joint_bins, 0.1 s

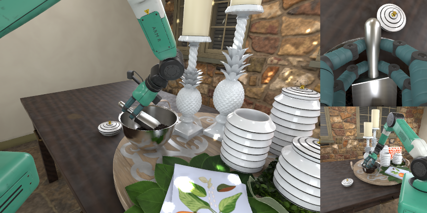R joints 43 47 99 50 57 -66, 518 -204 182, 34 56 -75, 93 -30 19, 15, tips 18 -16 146, 18 15 146, -18 11 146, -18 -14 146. Torso joints 818. Camera -94 -330 449, 93 2 -37, 4 -100 3

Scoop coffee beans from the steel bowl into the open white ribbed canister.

128 128 128 128 128 128 1 128 128 128 128 128 128 128 128 128 128 128 128 128
